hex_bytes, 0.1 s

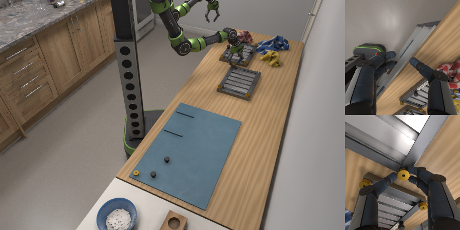R 433 995 1561, 0 100 0, -99 0 -12, 21, tips 0 -19 145, 12 19 147, -12 19 146. L 319 906 2067, 0 100 -1, 100 0 3, 30, tips 0 24 145, 12 -23 146, -12 -23 147. Base. Camera 1904, 0 69 72, 100 0 0

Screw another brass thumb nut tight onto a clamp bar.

8058088027F2803A89F578008327F08007D57F28007D57ED800800800800800800C36800800800800800800800800800800800800
